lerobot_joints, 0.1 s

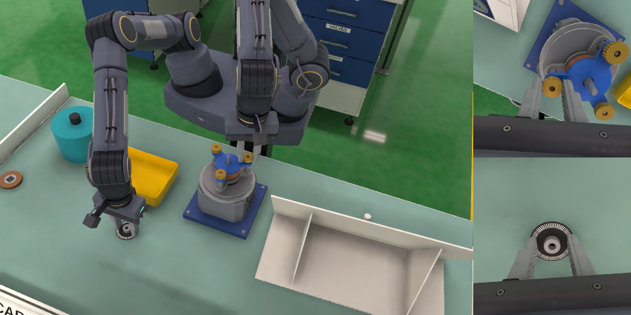R joints -9 63 8 59 -29 66 27, 613 -81 16, 0 0 -100, 0 -100 0, 36. L joints -72 51 -89 102 33 73 2, 419 152 179, 0 0 -100, 41 -91 0, 24. Torso joints 477. Base. Camera 1066 334 916, -64 -21 -74, -36 93 4
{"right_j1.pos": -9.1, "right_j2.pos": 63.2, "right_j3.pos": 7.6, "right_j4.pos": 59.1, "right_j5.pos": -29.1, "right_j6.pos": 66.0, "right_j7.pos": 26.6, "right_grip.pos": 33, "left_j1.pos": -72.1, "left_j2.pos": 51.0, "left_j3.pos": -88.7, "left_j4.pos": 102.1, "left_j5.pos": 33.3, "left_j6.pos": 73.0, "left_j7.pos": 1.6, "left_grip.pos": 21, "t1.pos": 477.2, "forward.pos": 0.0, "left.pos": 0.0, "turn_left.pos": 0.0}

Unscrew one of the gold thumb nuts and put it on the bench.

{"right_j1.pos": -9.1, "right_j2.pos": 63.2, "right_j3.pos": 7.6, "right_j4.pos": 59.1, "right_j5.pos": -29.1, "right_j6.pos": 65.9, "right_j7.pos": 26.5, "right_grip.pos": 33, "left_j1.pos": -71.7, "left_j2.pos": 57.9, "left_j3.pos": -94.4, "left_j4.pos": 101.9, "left_j5.pos": 40.3, "left_j6.pos": 76.9, "left_j7.pos": 24.6, "left_grip.pos": 0, "t1.pos": 477.9, "forward.pos": 0.0, "left.pos": 0.0, "turn_left.pos": 0.0}
